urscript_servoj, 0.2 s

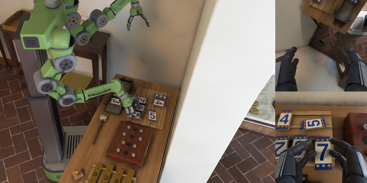R joints -19 -41 62 72 135 76 -69, 495 -152 864, 56 -19 -81, -32 -95 0, 49, tips 18 -32 147, 18 32 147, -18 30 147, -18 -21 146. L joints 33 22 84 13 131 153 94, 548 426 1162, 19 -17 -97, -98 -9 -18, 126, tips 18 74 147, 18 -74 147, -18 -74 147, -18 74 147. Torso joints 775. Base. Camera 268 -1269 2209, 14 69 -71, 99 -11 8
servoj([-0.3269, -0.7203, 1.0755, 1.2622, 2.3624, 1.3272, -1.2108]) # right
rq_move(157) # right
set_thumb([0.018, -0.032, 0.147]) # right
set_index([0.018, 0.032, 0.147]) # right
set_middle([-0.018, 0.030, 0.147]) # right
set_ring([-0.018, -0.021, 0.146]) # right
servoj([0.5746, 0.3870, 1.4713, 0.2283, 2.2914, 2.6717, 1.6396]) # left
rq_move(0) # left
set_thumb([0.018, 0.074, 0.147]) # left
set_index([0.018, -0.074, 0.147]) # left
set_middle([-0.018, -0.074, 0.147]) # left
set_ring([-0.018, 0.074, 0.147]) # left
set_torso([0.775])
set_base([0.000, 0.000, 0.0000])

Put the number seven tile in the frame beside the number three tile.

servoj([-0.4836, -0.7784, 1.1163, 1.3163, 2.2433, 1.4636, -1.1078]) # right
rq_move(155) # right
set_thumb([0.018, -0.032, 0.146]) # right
set_index([0.018, 0.033, 0.147]) # right
set_middle([-0.018, 0.010, 0.141]) # right
set_ring([-0.018, -0.001, 0.138]) # right
servoj([0.5749, 0.3858, 1.4725, 0.2284, 2.2914, 2.6720, 1.6392]) # left
set_base([0.000, 0.000, 0.0001])
